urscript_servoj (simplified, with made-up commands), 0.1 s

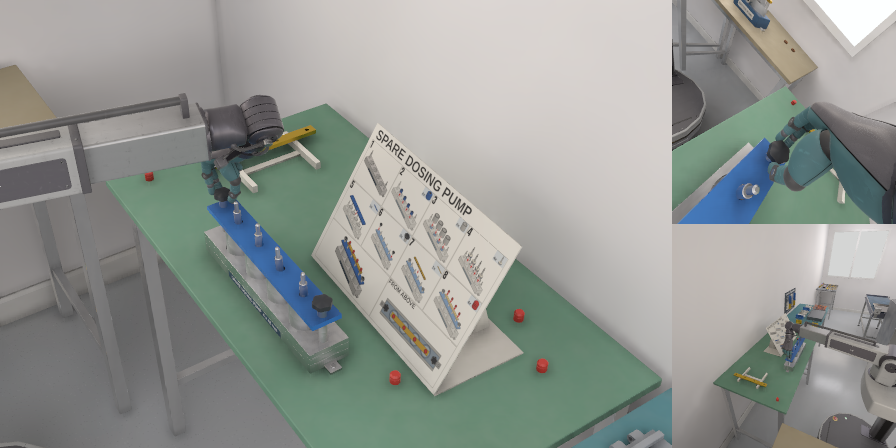R joints 10 90 184 34 -105 -112, 657 -10 140, 0 0 -100, -29 96 -1, 31, tips 15 23 122, 24 69 123, 7 68 124, -9 31 78, -18 32 70. Torso joints 695. Base. Camera 146 -1387 1220, 38 68 -63, 87 -49 -1
servoj([0.1689, 1.5649, 0.184, 0.5871, -1.8383, -1.9573])
rq_move(171)
set_thumb([0.015, 0.023, 0.122])
set_index([0.024, 0.069, 0.123])
set_middle([0.007, 0.068, 0.124])
set_ring([-0.009, 0.031, 0.078])
set_little([-0.018, 0.032, 0.070])
set_torso([0.695])
set_base([0.000, 0.000, 0.0000])

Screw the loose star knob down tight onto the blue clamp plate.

servoj([0.1979, 1.5634, 0.143, 0.6445, -1.6257, -1.6633])
rq_move(221)
set_thumb([0.018, 0.051, 0.112])
set_index([0.022, 0.056, 0.120])
set_middle([0.006, 0.056, 0.118])
set_ring([-0.008, 0.030, 0.074])
set_little([-0.017, 0.031, 0.067])
